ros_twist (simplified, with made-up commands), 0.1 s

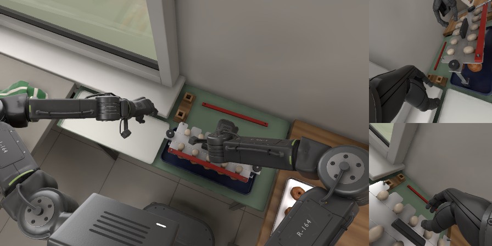R 458 -48 971, -5 0 -100, 100 3 -4, 25, tips 12 21 105, 20 58 106, 5 58 105, -9 34 55, -18 33 50. L 436 203 946, 0 -1 -100, -82 58 -1, 18, tips 12 -18 104, 13 -61 105, 6 -37 62, -8 -34 56, -18 -33 50. Base. Camera 160 -64 1839, 32 15 -93, 38 -92 -2

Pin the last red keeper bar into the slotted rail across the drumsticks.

right_twist: {linear: {x: 0.231, y: -0.030, z: -0.040}, angular: {x: 0.00, y: 0.00, z: 0.00}}
right_gripper: {position: 0.025}
right_thumb: {thumb_x: 0.000, thumb_y: 0.000, thumb_z: 0.000}
right_index: {index_x: 0.000, index_y: 0.000, index_z: 0.000}
right_middle: {middle_x: 0.000, middle_y: 0.000, middle_z: 0.000}
right_ring: {ring_x: 0.000, ring_y: 0.000, ring_z: 0.000}
right_little: {little_x: 0.000, little_y: 0.000, little_z: 0.000}
left_twist: {linear: {x: 0.000, y: 0.000, z: 0.000}, angular: {x: 0.00, y: 0.00, z: 0.00}}
left_gripper: {position: 0.018}
left_thumb: {thumb_x: 0.000, thumb_y: 0.000, thumb_z: 0.000}
left_index: {index_x: 0.000, index_y: 0.000, index_z: 0.000}
left_middle: {middle_x: 0.000, middle_y: 0.000, middle_z: 0.000}
left_ring: {ring_x: 0.000, ring_y: 0.000, ring_z: 0.000}
left_little: {little_x: 0.000, little_y: 0.000, little_z: 0.000}
cmd_vel: {linear: {x: 0.000, y: 0.000}, angular: {z: 0.00}}
